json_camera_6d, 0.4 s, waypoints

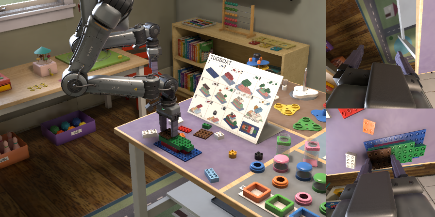R 24 92 1836, 3 90 43, 66 31 -68, 57. L -51 -205 2292, 4 90 44, 17 42 -89, 94. Base. Camera 952, -3 -90 -44
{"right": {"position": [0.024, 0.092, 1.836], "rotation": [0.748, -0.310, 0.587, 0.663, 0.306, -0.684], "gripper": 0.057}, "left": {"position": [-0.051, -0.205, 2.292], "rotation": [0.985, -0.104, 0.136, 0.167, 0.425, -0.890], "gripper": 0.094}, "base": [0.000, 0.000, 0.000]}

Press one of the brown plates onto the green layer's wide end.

{"right": {"position": [0.025, 0.102, 1.842], "rotation": [0.743, -0.312, 0.592, 0.669, 0.304, -0.679], "gripper": 0.047}, "left": {"position": [-0.051, -0.204, 2.292], "rotation": [0.985, -0.104, 0.136, 0.167, 0.425, -0.890], "gripper": 0.094}, "base": [0.000, 0.000, 0.001]}
